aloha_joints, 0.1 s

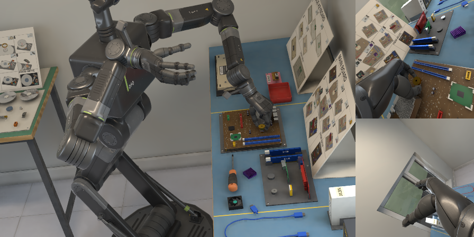R joints 93 62 -43 129 -140 89 -32, 456 -267 651, 87 49 1, 49 -87 -5, 96, tips 15 -12 123, 21 106 124, 4 106 125, -13 107 122, -28 104 102. L joints 80 54 -114 109 31 -40 70, 456 211 47, 1 -1 -100, -96 30 -1, 15, tips 16 -26 124, 15 -68 125, 7 -45 63, -10 -43 56, -22 -42 51. Torso joints 355. Base. Camera 1125 -1438 1435, -43 68 -59, 89 43 -16
[1.397, 0.947, -1.995, 1.901, 0.548, -0.693, 1.227, 0.16, 0.016, -0.026, 0.124, 0.015, -0.068, 0.125, 0.007, -0.045, 0.063, -0.010, -0.043, 0.056, -0.022, -0.042, 0.051, 1.624, 1.078, -0.751, 2.260, -2.450, 1.560, -0.565, 1.00, 0.015, -0.012, 0.123, 0.021, 0.106, 0.124, 0.004, 0.106, 0.125, -0.013, 0.107, 0.122, -0.028, 0.104, 0.102, 0.355, 0.000, 0.000, 0.000]

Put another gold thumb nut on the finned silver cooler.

[1.290, 0.856, -1.869, 1.941, 0.465, -1.130, 1.669, 0.16, 0.016, -0.025, 0.124, 0.015, -0.068, 0.125, 0.006, -0.045, 0.063, -0.010, -0.043, 0.056, -0.021, -0.042, 0.051, 1.622, 1.079, -0.751, 2.260, -2.451, 1.559, -0.564, 1.00, 0.015, -0.012, 0.123, 0.021, 0.106, 0.124, 0.004, 0.106, 0.125, -0.013, 0.107, 0.122, -0.028, 0.104, 0.102, 0.356, 0.000, 0.000, 0.000]
